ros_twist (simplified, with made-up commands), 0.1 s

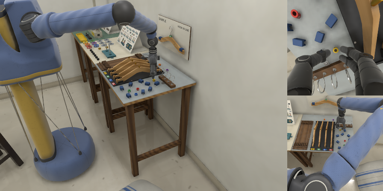R 795 -319 879, 0 0 -100, 47 88 -1, 26, tips 0 -25 176, 15 23 178, -15 23 178. Base. Camera 152 -1672 1651, 32 78 -54, 91 -40 -4

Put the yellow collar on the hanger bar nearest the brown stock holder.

twist: {linear: {x: 0.006, y: -0.005, z: -0.016}, angular: {x: 0.00, y: 0.00, z: 0.00}}
gripper: {position: 0.026}
thumb: {thumb_x: 0.000, thumb_y: 0.000, thumb_z: 0.000}
index: {index_x: 0.000, index_y: 0.000, index_z: 0.000}
middle: {middle_x: 0.000, middle_y: 0.000, middle_z: 0.000}
cmd_vel: {linear: {x: 0.000, y: 0.000}, angular: {z: 0.00}}
